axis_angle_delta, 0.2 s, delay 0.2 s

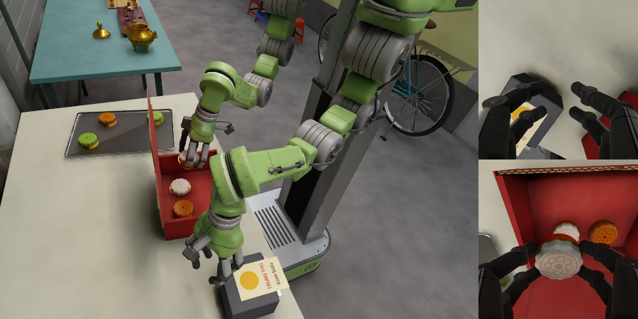R 474 49 127, 30 -6 -95, 17 98 -1, 50, tips 19 -32 146, 18 34 146, -18 32 146, -18 -31 146. L 530 385 138, 16 7 -98, 44 -90 1, 30, tips 18 23 147, 18 -23 147, -18 -23 147, -18 23 146. Base. Camera 638 643 722, -35 -63 -69, -91 40 9

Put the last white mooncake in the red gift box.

right position: -1.4 9.1 -0.1; rotation: 0.23 0.97 0.09 3.3; gripper: 3.5; thumb: 0.0 0.6 -0.1; index: 0.0 -0.9 -0.1; middle: 0.0 -0.8 -0.1; ring: 0.0 0.7 -0.2
left position: 0.0 0.0 0.0; gripper: 3.0; thumb: 0.0 0.0 0.0; index: 0.0 0.0 0.0; middle: 0.0 0.0 0.0; ring: 0.0 0.0 0.0
base: 0.0 0.0 0.0
